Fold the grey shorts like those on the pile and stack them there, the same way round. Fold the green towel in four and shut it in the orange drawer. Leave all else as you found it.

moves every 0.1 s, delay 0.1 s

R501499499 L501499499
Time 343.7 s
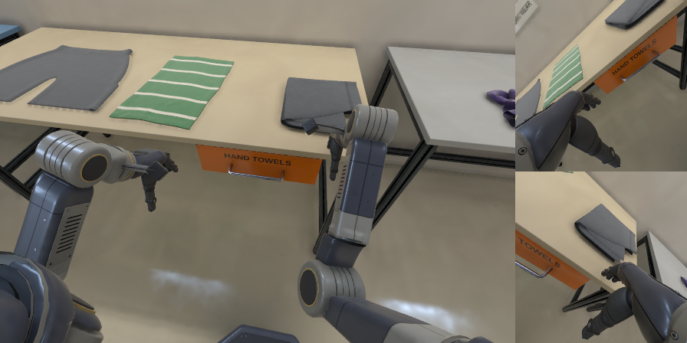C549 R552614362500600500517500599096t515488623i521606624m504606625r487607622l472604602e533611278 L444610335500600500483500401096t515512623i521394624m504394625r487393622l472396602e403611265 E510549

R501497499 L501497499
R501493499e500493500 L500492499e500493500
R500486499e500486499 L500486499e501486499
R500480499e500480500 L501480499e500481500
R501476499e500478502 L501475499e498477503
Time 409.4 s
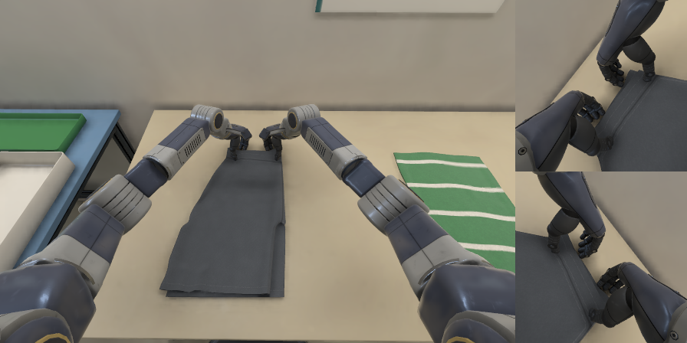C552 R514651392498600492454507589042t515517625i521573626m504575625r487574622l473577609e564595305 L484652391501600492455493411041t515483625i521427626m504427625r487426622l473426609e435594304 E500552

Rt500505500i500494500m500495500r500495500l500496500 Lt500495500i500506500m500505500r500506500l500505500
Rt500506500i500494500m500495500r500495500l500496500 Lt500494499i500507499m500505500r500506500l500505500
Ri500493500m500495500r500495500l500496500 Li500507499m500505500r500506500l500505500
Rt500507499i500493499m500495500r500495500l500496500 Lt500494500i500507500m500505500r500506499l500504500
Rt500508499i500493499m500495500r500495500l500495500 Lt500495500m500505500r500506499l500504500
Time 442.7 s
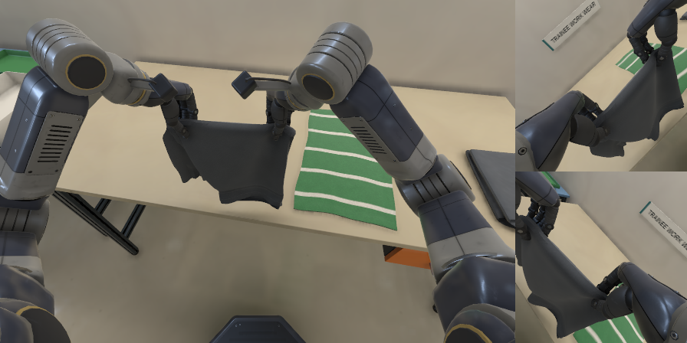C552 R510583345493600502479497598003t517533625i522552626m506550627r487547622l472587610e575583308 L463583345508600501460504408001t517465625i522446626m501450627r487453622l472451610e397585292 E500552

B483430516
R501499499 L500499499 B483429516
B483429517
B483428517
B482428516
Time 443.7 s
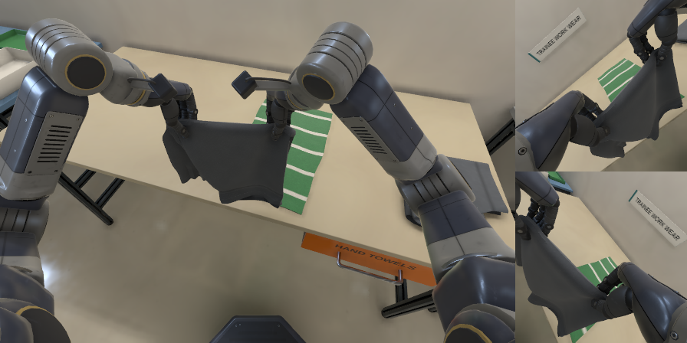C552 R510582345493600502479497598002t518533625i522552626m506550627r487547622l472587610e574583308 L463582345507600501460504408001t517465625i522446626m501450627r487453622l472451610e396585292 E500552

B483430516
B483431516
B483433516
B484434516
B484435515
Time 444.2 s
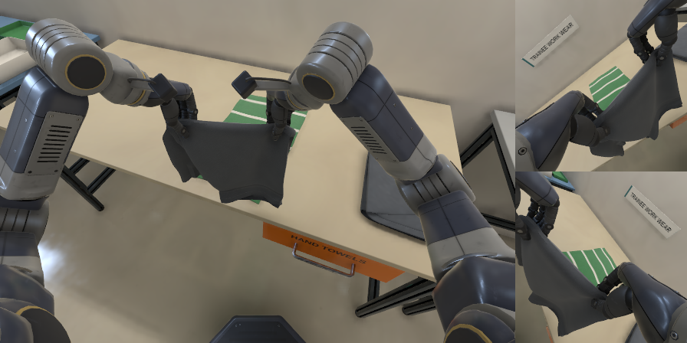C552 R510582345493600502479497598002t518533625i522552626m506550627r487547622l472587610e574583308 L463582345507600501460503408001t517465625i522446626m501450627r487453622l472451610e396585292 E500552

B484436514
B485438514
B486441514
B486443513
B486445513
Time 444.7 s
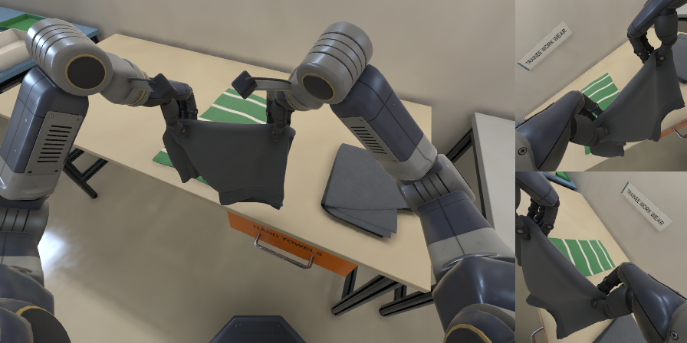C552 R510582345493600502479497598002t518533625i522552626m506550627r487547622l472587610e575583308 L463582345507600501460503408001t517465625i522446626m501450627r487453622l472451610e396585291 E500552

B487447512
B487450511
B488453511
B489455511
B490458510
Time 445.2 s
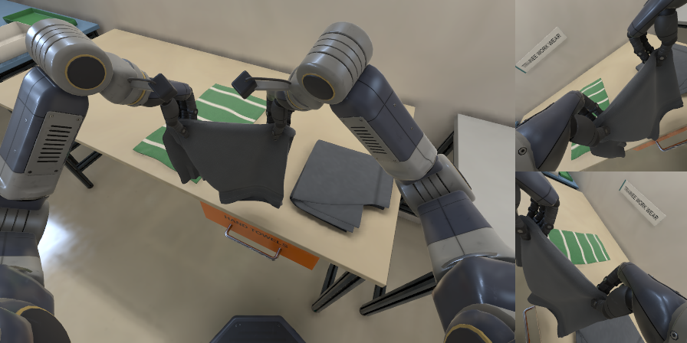C552 R510582345493600502479497598002t518533625i522552626m506550627r487547622l472587610e575583308 L463582345507600501460504408001t517465624i522446626m501450627r487453622l472451610e397585291 E500552

B490461509
B491464508
B492467507
B492471507
B493474506
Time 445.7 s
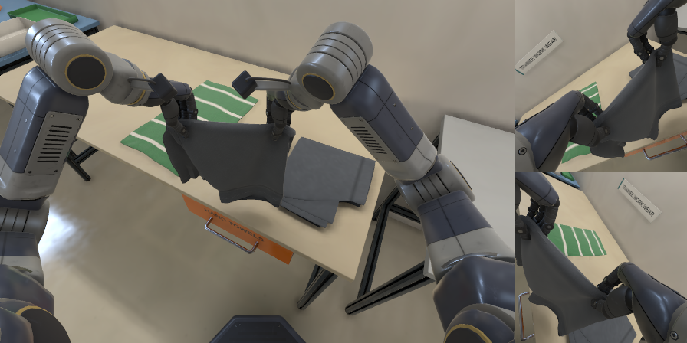C552 R510582345493600502479497598002t518533625i522552626m506550627r487547622l472587610e576583308 L463582345507600501460503408001t517465624i522446626m501450627r487453622l472451610e398585291 E500552

B494478505
B495481504
B496484504
B497488503
B498492502
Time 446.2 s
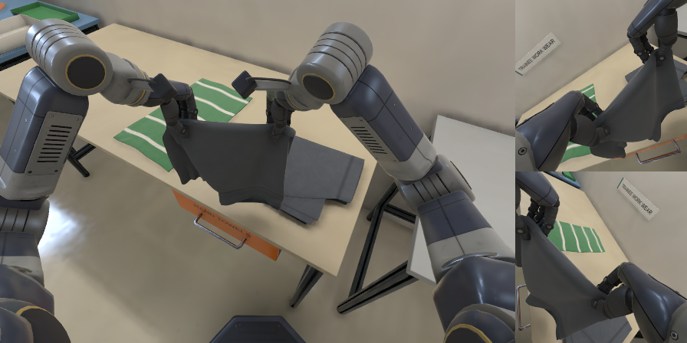C552 R510582345493600502479497598002t518533625i522552626m506550627r487547622l472587610e577583307 L463582345507600501460503408001t517465624i522446626m501450627r487453622l472451610e399585290 E500552

B499495501
hold
hold
hold
E493500
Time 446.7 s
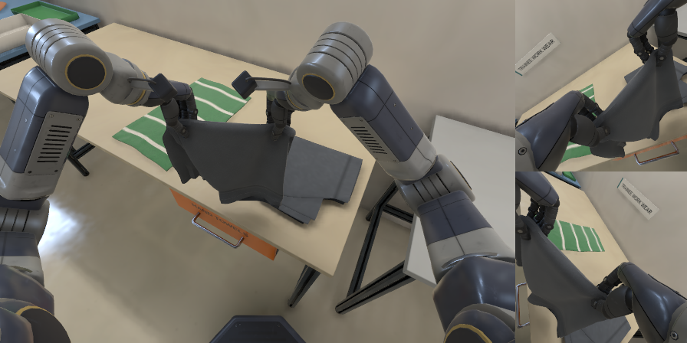C552 R510582345493600502479497598002t518533625i522552626m506550627r487547622l472587610e578583307 L463582345507600501460503408001t517465624i522446626m501450627r487453622l472451610e400585290 E500552

E472500
E447500
E432500
E439500
hold
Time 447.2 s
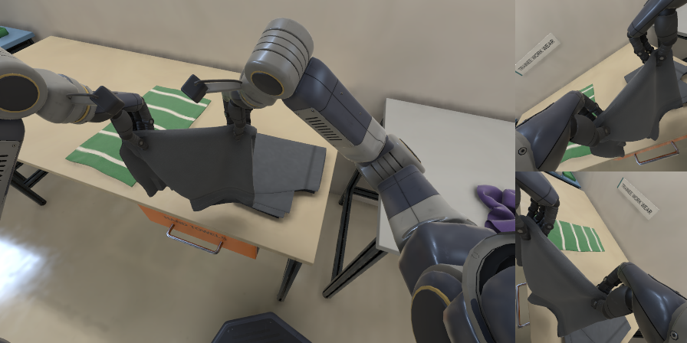C552 R485582344492600500458497591002t518533625i522552626m506550627r487547622l472587610e559583322 L439582333507600502481503402001t517465624i522446626m501450627r487453622l472451610e389585266 E487552

hold
hold
hold
hold
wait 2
B500499500
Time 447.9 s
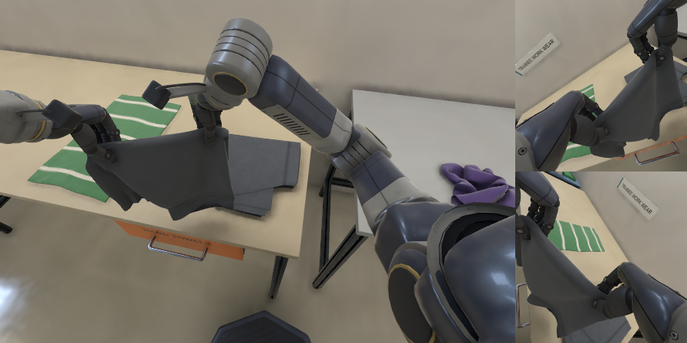C552 R474582342493600499450497587002t518533625i522552626m506550627r487547622l472587610e550583327 L430582327507600503490503401001t517465624i522446626m501450627r487453622l472451610e386585256 E482552

B505493500
B514483500
B520476500
B520476500
B513485500
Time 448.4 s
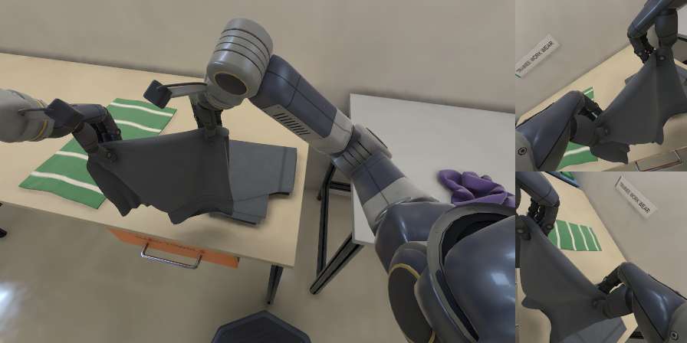C552 R474583342493600500450497587002t518533625i522552626m506550627r487547622l472587610e550583326 L430583328507600503490504401001t517465624i522446626m501450627r487453622l472451610e386585255 E482552

hold
hold
hold
hold
hold
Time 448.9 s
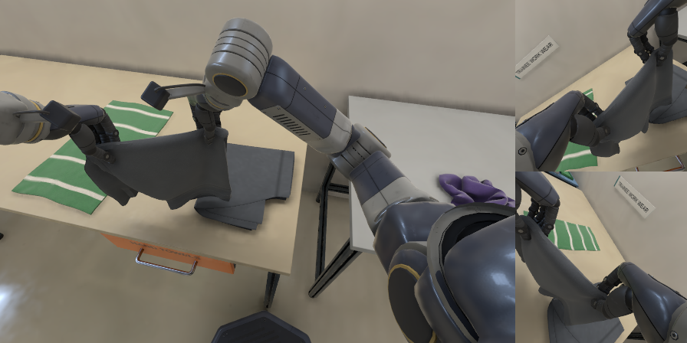C552 R474582342493600500450496586002t518533625i522552626m506550627r487547622l472587610e551583329 L430582327507600503490504401001t517465624i522446626m501450627r487453622l472451610e387585257 E482552

hold
hold
hold
hold
hold
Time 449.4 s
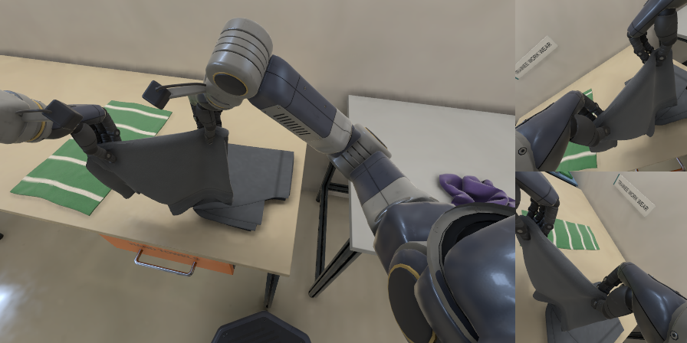C552 R474582342492600499450497587002t518533625i522552626m506550627r487547622l472587610e550583327 L430582327507600503490503401001t517465624i522446626m501450627r487453622l472451610e386585256 E482552

hold
R504499502500499500500 L504499500500499500500
R506499503501498500500 L506499499500498499500
R508499504501496500500 L509499498500497499500
R510500506500495500500 L512499498500496500500
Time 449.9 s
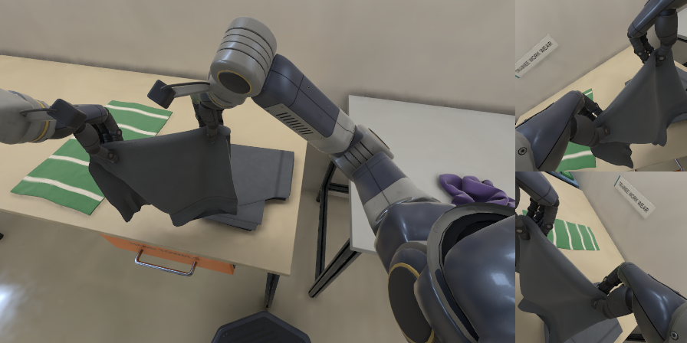C552 R475582343493600500448496585002t518533625i522552626m506550627r487547622l472587610e552583327 L431582327508600503492504400001t517465624i522445626m501450627r487453622l472451610e386585256 E482552

R513500509500495499500 L516500498500495500500
R515500510501493499500 L520500499500494499500
R518500512501492499500 L523500499500492499500
R519500513501491499500 L526500498500491499500
R520500514501490499500 L528500498500491499500e510491520
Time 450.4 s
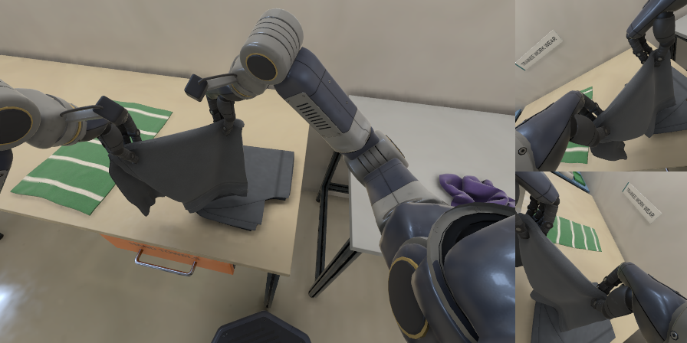C552 R483583349495600500437496578002t518533625i522552626m506550627r487547622l472587610e559585325 L441583327508600504505503400001t517464624i522445626m501450627r487453622l472451610e389583262 E482552

R519500514501490499500 L528500499500491499500e507485519
R519500514501491499500 L528500499501491499500e506480518
R518500513501491499500 L528500499501491499500e507478519
R517501512501490499500 L528500499500491498500e509477520
R517501513501491499500 L528500499500491498500e511476520
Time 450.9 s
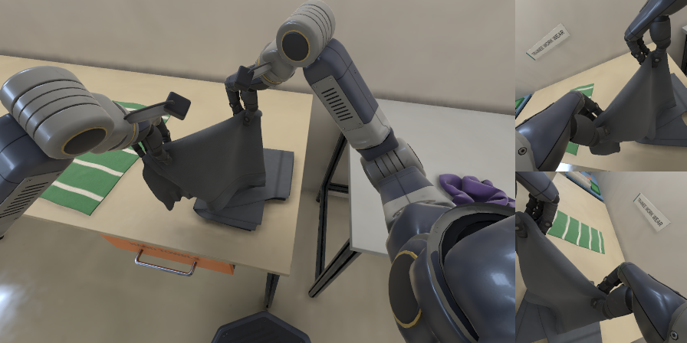C552 R493584357496600501424497565002t519534625i522552626m506550627r487547622l472587610e567587322 L457584327509599506522504403001t517464624i522445626m501450627r487453622l472451610e394574273 E482552

R517500513502491499500 L528500500500492499500e516477521
R516500512502491499500 L527500500500492499500e518476520
R516500511501491499500 L527501500500491499500e519474519
R515500510501491499500 L527500500501491499500e521475518
R515500510502491500500 L528500500501492499500e525478518
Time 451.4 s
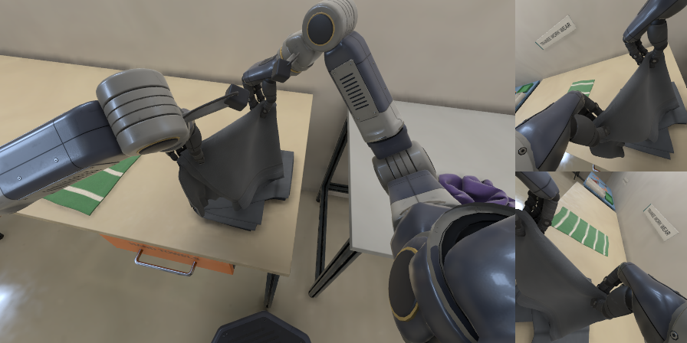C552 R502584364498600503414497550002t519534625i522552626m506549627r487547622l472587610e572587320 L472585328510599508538504408001t517464624i522445626m501450627r487453622l472451610e403560285 E482552

R515500510502491500500t500533485 L528500500500492499500e526480516
R514500510501491499500 L527500501500492498500e529481514
R514500510501491499500 L527500501501491498500e529480512
R513500509502492499500 L526501501501492499500e530479510
R513500509502492499500 L526500501501492499500e531480508
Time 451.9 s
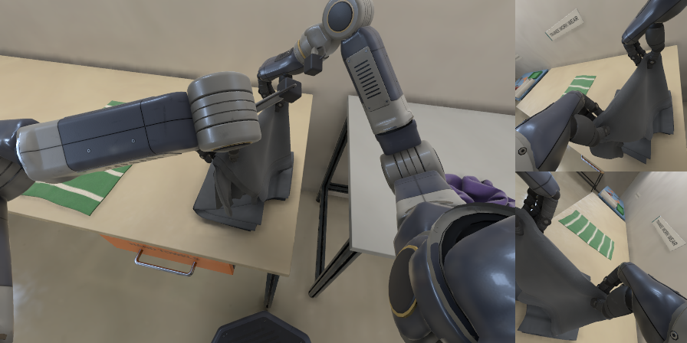C552 R510585371498600505406496534002t519534625i522552626m506549627r487547622l472587610e575586320 L488585330510599511553504415001t517464624i522445626m501450627r487453622l472451610e418549294 E482552

R513500508501491500500 L527499501501492499500e533483507
R513500508501491500500 L527500501501492499500e532484505
R512500508502492499500 L526500502501492499500e532485503
R511500507502492499500 L524500502500493499500e531486501
R510499506501493500500 L522499502500494499500e527487499
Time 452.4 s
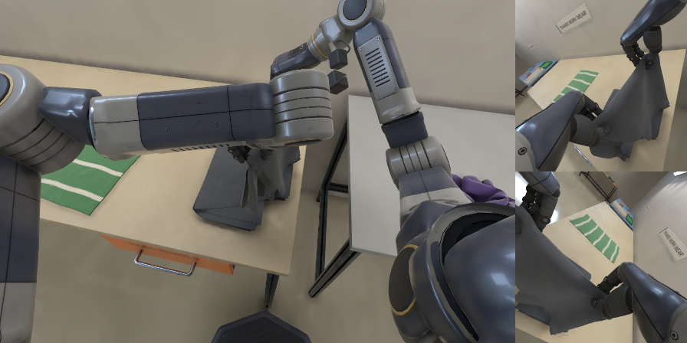C552 R517586376498600508402496518001t519534625i522552626m506549627r487547622l472587610e576583320 L503586332509599513565504424001t517464624i522445626m501450627r487453622l472451610e437539297 E482552

R509499505501494500500 L519499501501494499500e524492499
R507499503501495499500 L515499500501495499500
R505499502501496499500 L512499500501497499500
R503499502 L508500500501498499500
R502499501501498500500 L505499500501498500500
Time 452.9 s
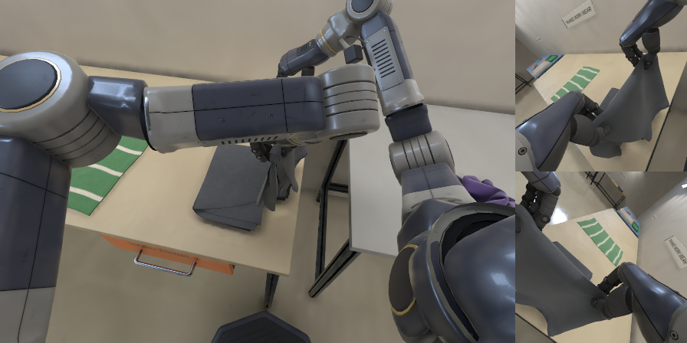C552 R522586379497600509400496508001t519534625i522552626m506549627r487547622l472587610e577581321 L512586333509598515572503431001t517464624i522445626m501450627r487453622l472451610e449535297 E482552

L502499499
L500499498
L499499498500500499500
hold
hold
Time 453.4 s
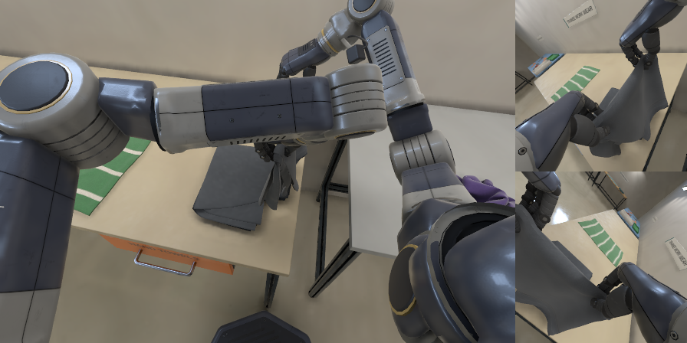C552 R522586380497600509400496507001t519534625i522552626m506549627r487547622l472587610e577580321 L513586334509598515573503432001t517464624i522445626m501450627r487453622l472451610e451536297 E482552

hold
hold
hold
hold
hold
R501501498 L501500498
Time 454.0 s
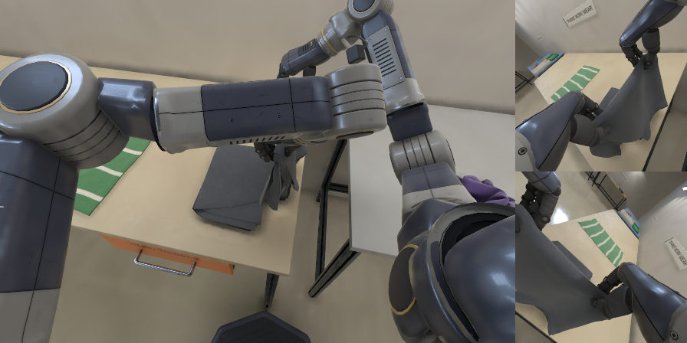C552 R522586380497600509400496507001t519534625i522552626m506549627r487547622l472587610e577580321 L513586334509598515573503432001t517464624i522445626m501450627r487453622l472451610e451536297 E482552

R503502498 L503501497
R506503497500500499500 L506503497
R508505497 L508506496500500499500
R509508496500500499500 L509508496499500499500
R510511496500500498500 L510510496499500499500
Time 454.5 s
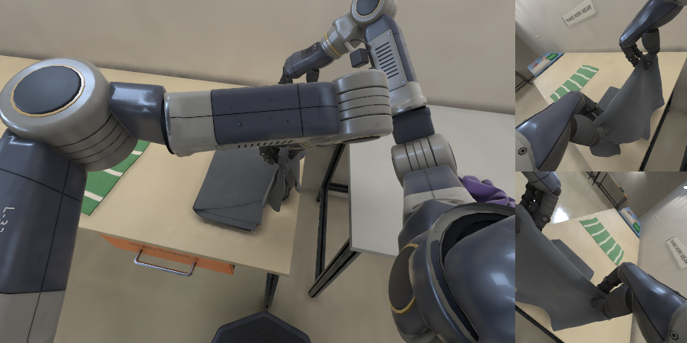C552 R525588379498600509400497507001t519534625i522552626m506549627r487547622l472587610e578582320 L516588333510598515573503432001t517464624i522445626m501450627r487453622l472451610e454537297 E482552

R510513497500500498500 L510513496499500499500
R508515497500500498500 L508515497499500498500
R504516498500500498500 L504516498
R501517498500500498500 L501517498499500498500e501506501
R500517498500500497500 L500518498e499506501
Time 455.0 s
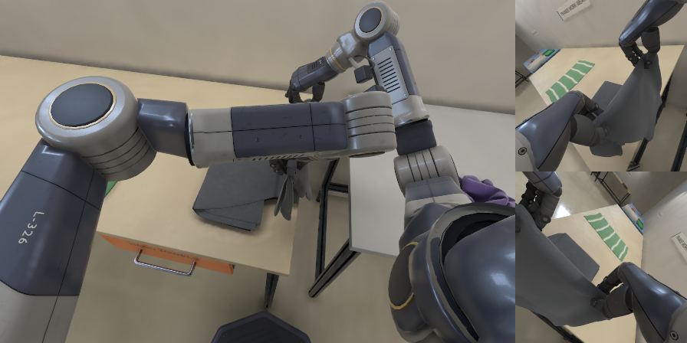C552 R530596378501600509400500507001t519534625i522552626m506549627r487547622l472587610e580587317 L521596332512599512573500432001t517464624i522445626m501450627r487453622l472451610e457543298 E482552

R498516499500500497500 L498516498499500498500
R492512500500500498500 L492511500499500498500
R485508502500500498500e495498504 L485507502499500498500
R481504502 L481504502
R480501502501500499500 L480502502499500499500
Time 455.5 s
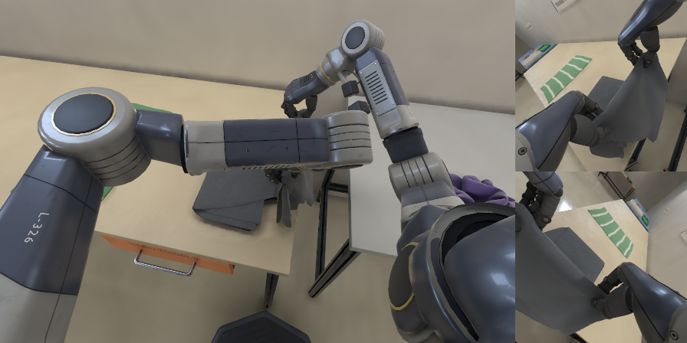C552 R527605379505600508400504507001t519534625i522552626m506549627r487547622l472587610e578589316 L518604333515598510573496432001t517464624i522445626m501450627r487453622l472451610e453546299 E482552

R481501502501500499500 L481501502
R482501503500500499500 L481502502
R482503503500500499500 L481503502499500499500
R481504502 L482505502e482500499
R482506502501500499500 L482507502499500499500
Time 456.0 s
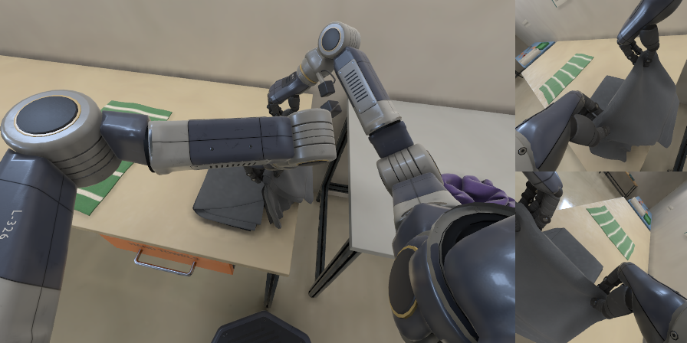C552 R517606381507599508400506507001t519534625i522552626m506549627r487547622l472587610e573588319 L508606335517598508573493432001t517464624i522445626m501450627r487453622l472451610e443547299 E482552

R483508501501500498500 L483508501
R484510501501500498500 L484510501499500499500
R486511501 L485511502
R486512502500500499500 L486511501499500499500
R486512502500500498500 L486512501
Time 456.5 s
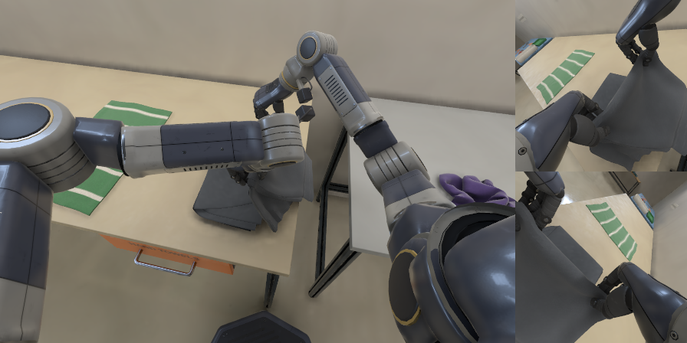C552 R508612382509599509401509508001t519534625i522552626m506549627r487547622l472587610e568589321 L499612337518598506572491432001t517464624i522445626m501450627r487453622l472451610e434549298 E482552

R486512501501500498500 L486513502500500499500
R487512501 L486512501499500499500e487503497
R486512501501499499500 L486512501499500498500
R486512501501499498500 L486511501
R486512501501500498500e490496503 L486512501499500499500
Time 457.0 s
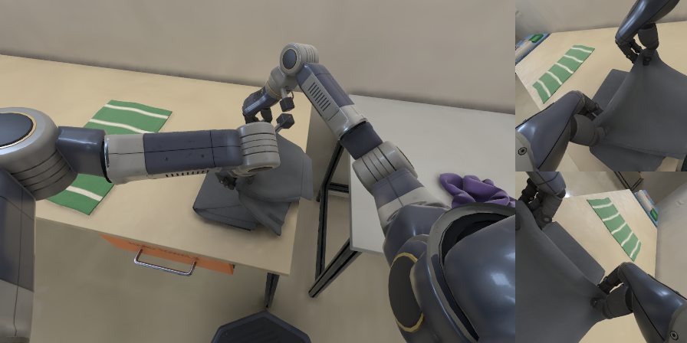C552 R501618384512599510401512507001t519534625i522552626m506549627r487547622l472587610e563590322 L492619338521598505572488432001t517464624i522445626m501450627r487453622l472451610e427552297 E482552

R486512501 L486512502498500499500
R486512501501500499500 L486513501
R487513501501500498500 L486513501499500499500
R486512502501500498500 L486512502
R486512502500500498500 L486512502499500499500
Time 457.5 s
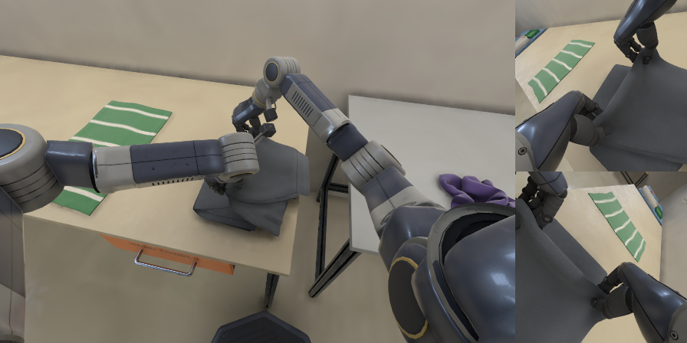C552 R494627385515598510401515507001t519534625i522552626m506549627r487547622l472587610e558590323 L485627339522597502572485432001t517464624i522445626m501450627r487453622l472451610e421557295 E482552

R486512501 L486512501498500499500
R486511501501500498500 L486512501
R486511501 L485511502499500499500
R485510502501500498500 L485510502499500499500e490503495
R484510502 L484510502498500499500e490501495
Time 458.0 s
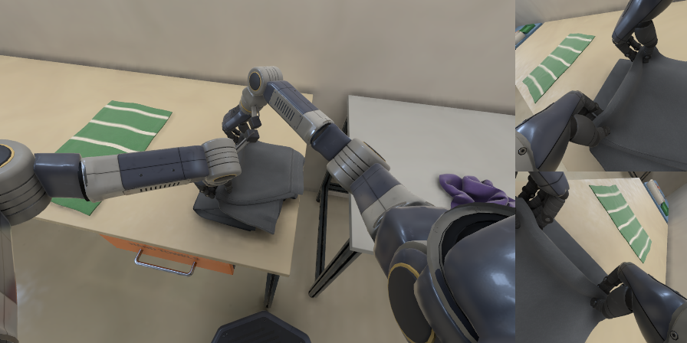C552 R486634387519598511402518507001t519534625i522552626m506549627r487547622l472587610e550589324 L477634341524597499571482432001t517464624i522445626m501450627r487453622l472451610e415561292 E482552

R484509502500500498500 L484510502498500499500
R484508502500500498500 L484509502498500499500
R484507502501499498500 L484507502498500499500
R487505501501499498500 L486506501
R489503501 L489505501499500499500
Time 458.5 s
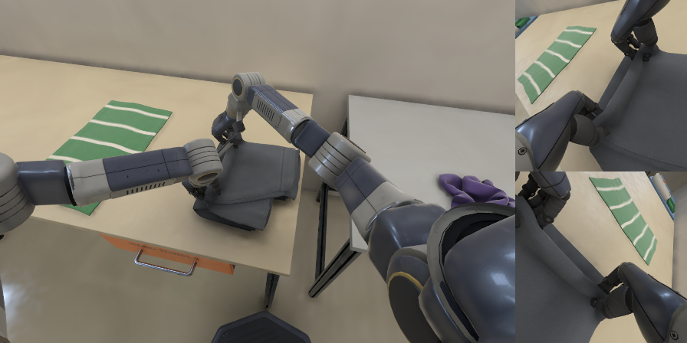C552 R478639389523597511403522507001t519534625i522552626m506549627r487547622l472587610e540586325 L469639343526596495571478433001t517464624i522445626m501450627r487453622l472451610e409562289 E482552

R492503500500500499500 L492503501
R495502500 L494501500
R497500499
hold
L500500499
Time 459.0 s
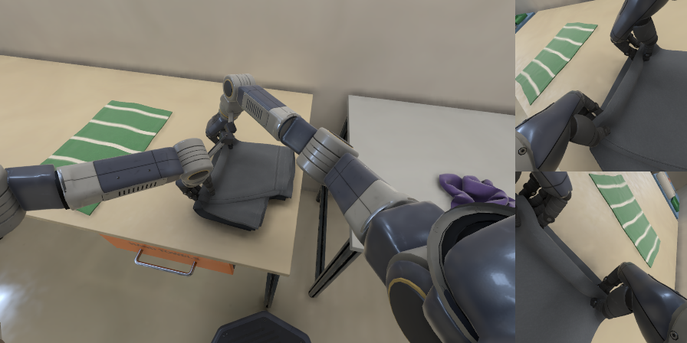C552 R474641389525596511403524507002t519534625i522552626m506550627r487547622l472587610e535584325 L465641343527596494571476434001t517464624i522445626m501450627r487453622l472451610e407563287 E482552

hold
R500500499r500501500 L499501499t502469486m504511494
R499500499500501500500t498520492i499494497m498499497r499507501 Lt500482493i498507496m502501497r499491502l497492502
Rt496494499i500517501m498522501r497528503l500502499 L498500499t498508500i499486500m500484500r498476503l498477503
R498499499t496475500i499527500m498532499r499535501l501499500 L498499500t497527500i499475500m498471499r499464500l501467500
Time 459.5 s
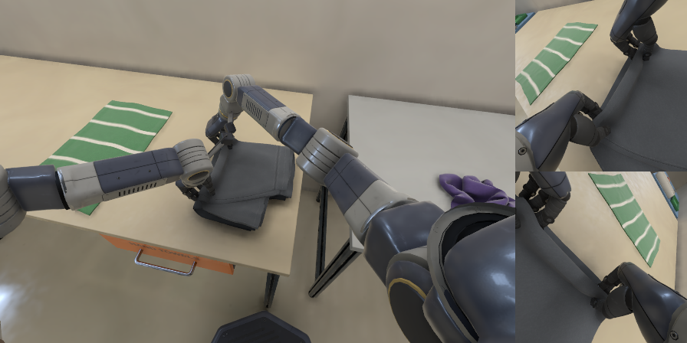C552 R474641390525596510403524508003t519535624i522554626m505552627r487551623l472588610e535584325 L465641343527596494571476434003t518463624i521443626m505447627r487448623l470446611e407563287 E482552

R497499500501500501500t497470500i499529499m499533499r500526499 L497499500t497532500i500472499m500469498r500475499l502474498
R496498500501501501500t498476499m500518497r500514497l501503499 L496498500501499501500t498525499i500479498m500480498r502488498
R496498499501501501500t499491500i500510499m500507499r501507498 L496498499t499509500i500491499m500491499r502493498l501492498
R496498498501501501500t500499500 L496499499501500501500t500501500i500499500r501495499
R496499498501501501500l499502499 L496499500501500501500
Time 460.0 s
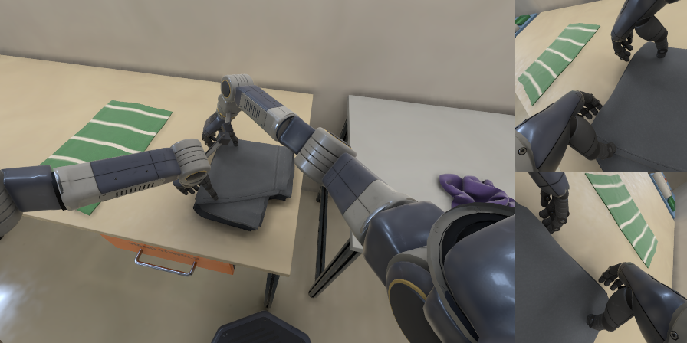C552 R472641390523597511403522509065t515506624i521586626m504587625r486585622l473586610e534584325 L463641344526596495572478434066t515494624i521412625m504414625r487416622l472413610e406563286 E482552

R496499499501501501500r501501500l499502499 L496499500501499501500
R496499500501501501500 L495499500
R496499500500501501500l500502499 L496499500501499501500
R496498499500501501500 L496498500e499495500
R496498499501501501500l500502499 L496498500
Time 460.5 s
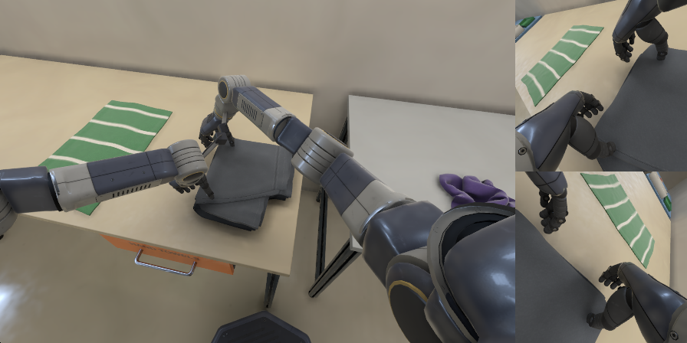C552 R469641391522597512403521511064t515507624i521587626m504587626r488587622l474584611e532584325 L460641344524597497573480435064t515493624i521414625m504414625r487413622l472412609e405563286 E482552

R496499499501501501500 L496499500501500501500
R496499499501501502500 L496499500
R496498499 L495499500501499501500
R497498499501501501500 L496498500
R497498499 L497499499
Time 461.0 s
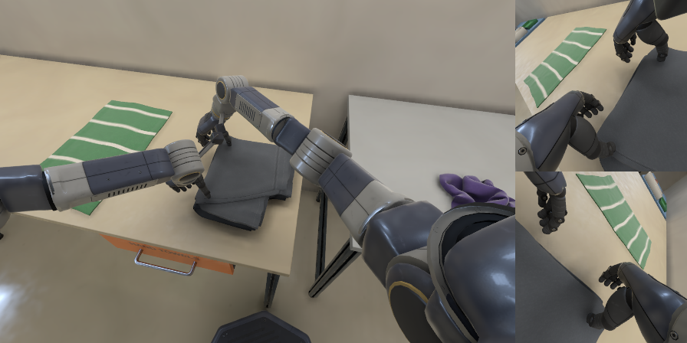C552 R466640391520597513403518513064t515507624i521587626m504587626r488587622l474583611e532584325 L457640345523597499574482435064t515493624i521414625m504414625r487413622l472412609e404561285 E482552

R499499499 L498499499
R499499499 L498499499501500501500
R497499499500501501500 L496499500
R494498499501501503500 L494498500501500502500
R491495499501500504500 L491496499502500503500
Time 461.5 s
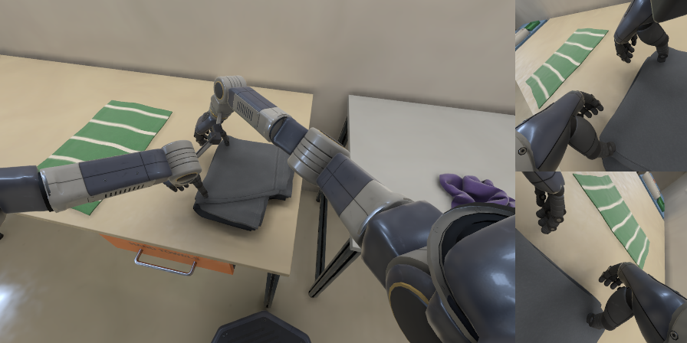C552 R464640391518597513402517514064t515507624i521587626m504587626r488587622l474583611e530583325 L455640345522598500574483435064t515493624i521414625m504414625r487413622l472412609e403561285 E482552

R489493499501500504500 L488493498503500503500
R487489498501500505500 L487490497504500504500
R487486496501500506500 L487487496504500504500
R488483494501500506500 L489483495504500504500e494486496
R490482494501500505500e503497502 L491481494503499504500
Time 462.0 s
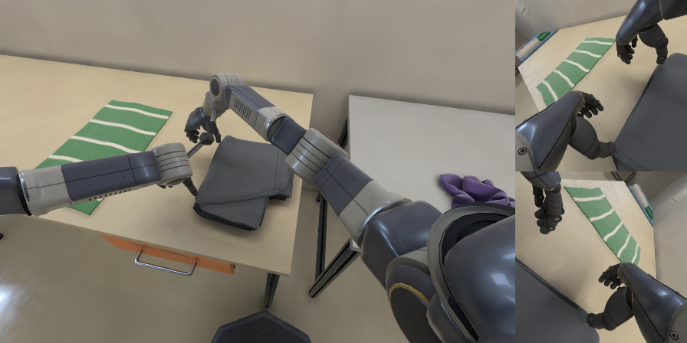C552 R457635391509598515401507515064t515507624i521587626m504587626r488587622l474583611e530583324 L448635344515599506575493434064t515493624i521414625m504414625r487413622l472412609e400558282 E482552

R492481493500500504500 L492482494503500504500
R494481493500500504500 L491482494503500503500
R494484494498503504500 L488484495501501503500
R495486494494506503500 L487486496499503502500
R495486494493507502500 L486487497498503502500
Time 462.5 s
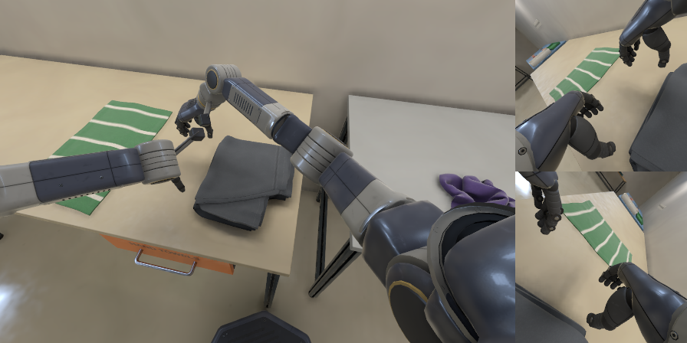C552 R452626388502599513402500518064t515507624i521587626m504587626r488587622l474583611e532583325 L442626342508599510574500433064t515493624i521414625m504414625r487413622l472412609e396550279 E482552

R496487494493508502500 L484487498498503502500
R497488494493508502500 L484488498498503501500e490489488
R497489494493507502500 L483489498499502501500e492489489
R498490494494506502500 L484491499499502502500
R499492495495505501500 L486492499499502502500
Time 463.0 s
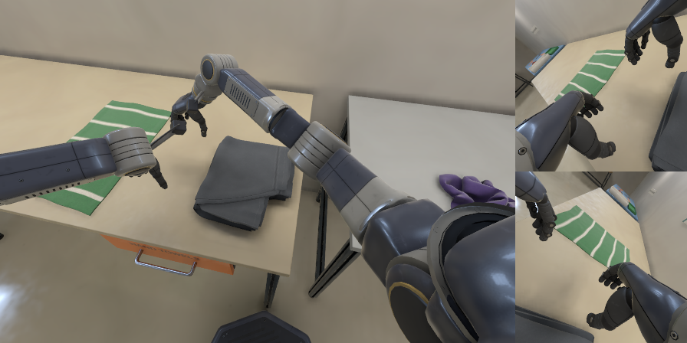C552 R450620385499600499405499532064t515507624i521587626m504587626r488587622l474583611e530581326 L433620341506600506571500429064t515493624i521414625m504414625r487413622l472412609e391545272 E482552

R500494497496503501500 L490494500
R500496497498502501500 L494496499499501500500
R501497498
hold
hold
